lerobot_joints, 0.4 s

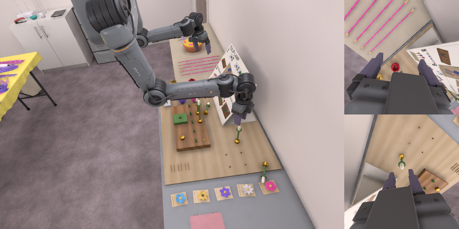R joints 10 2 5 87 11 -97 32, 486 -311 186, 0 0 -100, -75 -66 0, 37. L joints -3 8 -10 109 47 -97 3, 424 280 227, 17 1 -99, 61 -78 10, 94. Torso joints 648. Base. Camera 214 -925 928, -4 69 -72, 99 -8 -13
{"right_j1.pos": 9.6, "right_j2.pos": 2.1, "right_j3.pos": 5.4, "right_j4.pos": 87.1, "right_j5.pos": 10.8, "right_j6.pos": -96.9, "right_j7.pos": 32.3, "right_grip.pos": 39, "left_j1.pos": -3.5, "left_j2.pos": 8.3, "left_j3.pos": -9.9, "left_j4.pos": 109.1, "left_j5.pos": 47.1, "left_j6.pos": -96.8, "left_j7.pos": 3.1, "left_grip.pos": 100, "t1.pos": 648.0, "forward.pos": 0.0, "left.pos": 0.0, "turn_left.pos": 0.0}

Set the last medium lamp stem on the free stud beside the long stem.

{"right_j1.pos": 9.9, "right_j2.pos": 2.1, "right_j3.pos": 5.6, "right_j4.pos": 85.4, "right_j5.pos": 10.3, "right_j6.pos": -95.3, "right_j7.pos": 31.4, "right_grip.pos": 39, "left_j1.pos": -3.4, "left_j2.pos": 8.2, "left_j3.pos": -9.9, "left_j4.pos": 109.0, "left_j5.pos": 47.0, "left_j6.pos": -96.8, "left_j7.pos": 3.1, "left_grip.pos": 100, "t1.pos": 648.0, "forward.pos": 0.0, "left.pos": 0.0, "turn_left.pos": 0.0}
